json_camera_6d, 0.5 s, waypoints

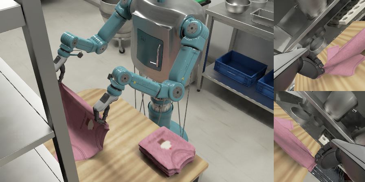R -406 -54 1474, 0 78 63, -74 42 -53, 0, tips 17 47 121, 22 58 125, 4 53 123. L -150 124 1251, 0 78 62, 74 -42 52, 0, tips 17 -42 123, 22 -58 125, 5 -57 125. Base. Camera 1848, 0 -78 -62
{"right": {"position": [-0.406, -0.054, 1.474], "rotation": [0.674, 0.462, -0.577, -0.739, 0.422, -0.525], "gripper": 0.000, "thumb": [0.017, 0.047, 0.121], "index": [0.022, 0.058, 0.125], "middle": [0.004, 0.053, 0.123]}, "left": {"position": [-0.150, 0.124, 1.251], "rotation": [-0.669, -0.463, 0.582, 0.743, -0.417, 0.523], "gripper": 0.000, "thumb": [0.017, -0.042, 0.123], "index": [0.022, -0.058, 0.125], "middle": [0.005, -0.057, 0.125]}, "base": [0.000, 0.000, 0.000]}

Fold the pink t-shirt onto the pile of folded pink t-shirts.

{"right": {"position": [-0.418, -0.066, 1.452], "rotation": [0.667, 0.461, -0.585, -0.745, 0.414, -0.524], "gripper": 0.000, "thumb": [0.018, 0.064, 0.113], "index": [0.020, 0.041, 0.118], "middle": [0.004, 0.050, 0.121]}, "left": {"position": [-0.161, 0.112, 1.228], "rotation": [-0.669, -0.463, 0.582, 0.743, -0.416, 0.524], "gripper": 0.000, "thumb": [0.018, -0.064, 0.113], "index": [0.020, -0.040, 0.118], "middle": [0.004, -0.049, 0.121]}, "base": [0.000, 0.000, 0.000]}
